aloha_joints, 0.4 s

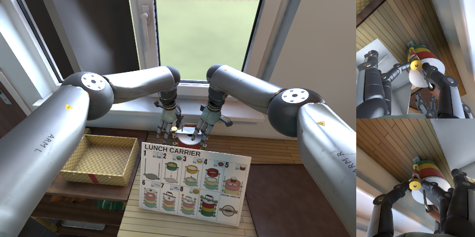R joints 93 1 -115 36 -70 22 -15, 717 -92 992, 8 6 -99, -81 58 -3, 25, tips 0 -23 145, 23 81 144, 0 20 147, -23 81 143. L joints 97 0 -125 45 -59 27 -78, 720 65 994, 12 -9 -99, 76 -63 15, 25, tips 0 23 146, 23 -84 143, 0 -19 146, -23 -86 142. Torso joints 830. Base. Head 4 41. Camera 142 6 1564, 75 5 -66, 7 -100 0
[1.688, 0.009, -2.176, 0.778, -1.034, 0.474, -1.358, 0.20, 0.000, 0.023, 0.146, 0.023, -0.084, 0.143, 0.000, -0.019, 0.146, -0.023, -0.086, 0.142, 1.616, 0.015, -2.012, 0.628, -1.223, 0.378, -0.260, 0.20, 0.000, -0.023, 0.145, 0.023, 0.081, 0.144, 0.000, 0.020, 0.147, -0.023, 0.081, 0.143, 0.830, 0.000, 0.000, 0.000, 0.069, 0.715]

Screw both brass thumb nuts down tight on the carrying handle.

[1.603, 0.016, -1.929, 0.667, -1.203, 0.287, -0.670, 0.26, 0.000, 0.028, 0.146, 0.023, -0.085, 0.142, 0.000, -0.023, 0.146, -0.023, -0.086, 0.142, 1.699, 0.024, -2.230, 0.773, -1.048, 0.528, -0.929, 0.23, 0.000, -0.025, 0.144, 0.023, 0.081, 0.144, 0.000, 0.022, 0.146, -0.023, 0.081, 0.143, 0.830, 0.000, 0.000, 0.000, 0.069, 0.715]
